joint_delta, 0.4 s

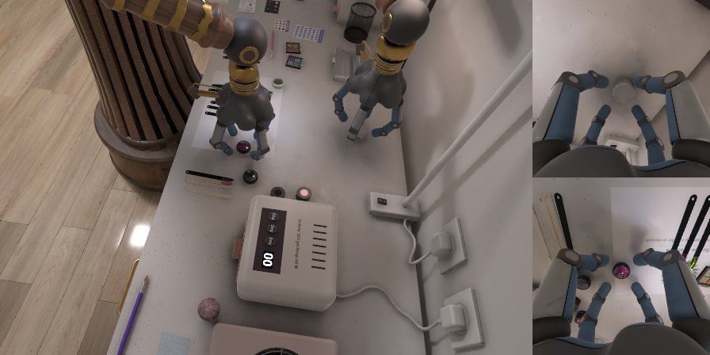R joints 19 82 -120 80 86 -59 -25, 702 -46 782, 0 0 -100, 0 100 0, 66, tips 0 -43 179, 43 0 179, 0 42 178, -42 0 179. L joints 27 63 -81 55 63 -81 -40, 837 225 803, 0 0 -100, -37 93 0, 68, tips 0 44 179, 44 0 178, 0 -44 179, -44 0 179. Torso joints 391. Camera 1131 -360 1442, -40 38 -84, 61 79 7

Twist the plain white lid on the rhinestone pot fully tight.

R580510529564524548437499t500501500i500500500m500499500r500500500 L493499484480510521502499t500500500i500500500m500500500r500500500
